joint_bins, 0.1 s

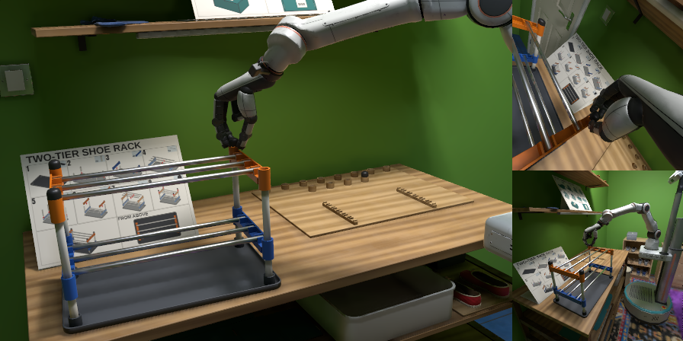R joints -50 35 70 -34 42 22, 602 589 293, 9 4 -99, 85 51 10, 15, tips 22 48 176, 34 86 179, 9 82 178, -14 60 81, -31 59 74. Torso joints 544. Base. Camera -603 1044 602, 88 -37 -29, -40 -92 -4

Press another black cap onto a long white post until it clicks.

128 129 130 127 125 130 0 128 128 128 128 128 128 128 128 128 128 128 127 128 129 127 128 128 128 128
